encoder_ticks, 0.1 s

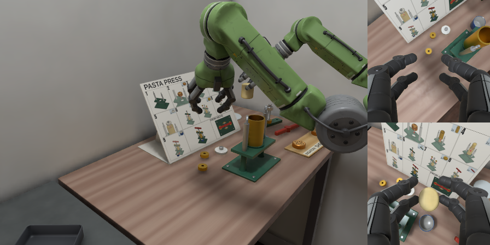R joints -10 -14 66 71 42 -95 104, 623 -44 246, 62 33 -71, 47 -88 0, 32, tips 19 -24 146, 18 24 146, -18 25 146, -18 -25 146. L joints 23 -3 58 78 145 155 156, 543 270 260, 38 -34 -86, -67 -74 0, 38, tips 18 27 147, 18 -27 146, -18 -27 146, -18 27 146. Torso joints 741. Base. Camera 80 868 522, 63 -68 -39, -73 -68 0
1932,1891,2799,2853,2520,964,3226,32,19,-24,146,18,24,146,-18,25,146,-18,-25,146,2315,2017,2709,2936,3695,3816,3825,38,18,27,147,18,-27,146,-18,-27,146,-18,27,146,741,0,0,2048

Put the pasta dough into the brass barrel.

1877,1849,2840,2886,2536,928,3253,33,19,-24,147,18,24,146,-18,17,145,-18,-17,145,2315,2016,2709,2937,3695,3817,3825,39,18,27,147,18,-27,147,-18,-27,147,-18,27,147,741,0,0,2048
